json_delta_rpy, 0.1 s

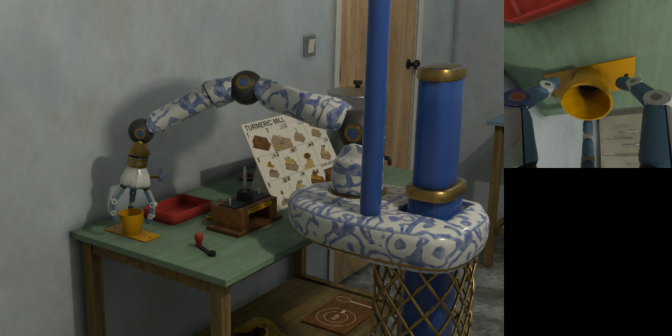R 644 285 58, 10 12 -99, -72 69 1, 93, tips 0 -55 147, 47 27 147, -47 27 147. Base. Camera -856 1717 750, 57 -78 -26, -80 -60 0

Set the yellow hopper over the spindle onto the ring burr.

{"arm": {"position": {"x": 0.0, "y": -0.1, "z": -4.3}}}
